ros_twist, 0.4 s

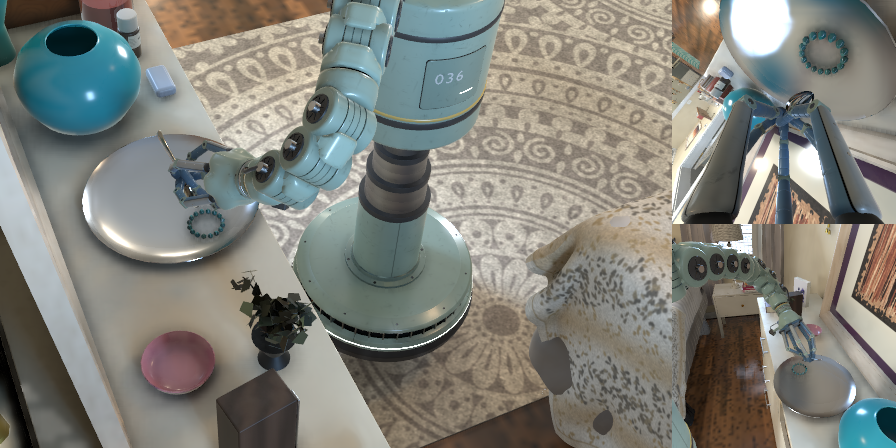R 194 -541 93, -75 -30 -59, 18 -95 26, 0, tips 0 -3 189, -10 3 180, 3 4 190, -5 8 193, -9 -3 192. Camera 1287 -854 1275, -58 32 -75, 42 90 6

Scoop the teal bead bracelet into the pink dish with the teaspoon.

twist: {linear: {x: 0.009, y: 0.015, z: -0.038}, angular: {x: 0.00, y: 0.00, z: 0.28}}
gripper: {position: 0.000}
thumb: {thumb_x: 0.000, thumb_y: 0.004, thumb_z: -0.001}
index: {index_x: 0.004, index_y: -0.001, index_z: 0.001}
middle: {middle_x: 0.000, middle_y: 0.000, middle_z: 0.000}
ring: {ring_x: 0.003, ring_y: -0.005, ring_z: -0.003}
little: {little_x: 0.006, little_y: 0.001, little_z: -0.003}
